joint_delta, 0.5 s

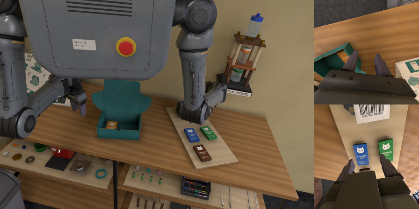R joints -6 9 40 85 -70 -79 18, 304 -468 116, 0 0 -100, 19 -98 0, 78. L joints -20 5 -10 112 -19 -86 -10, 315 178 163, 9 -1 -100, 64 76 5, 50. Torso joints 680. Base. Camera -571 -55 836, 81 -15 -57, -12 -99 10

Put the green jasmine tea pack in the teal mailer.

R502629454339604632386500 L500501500499500501500500 B500500500
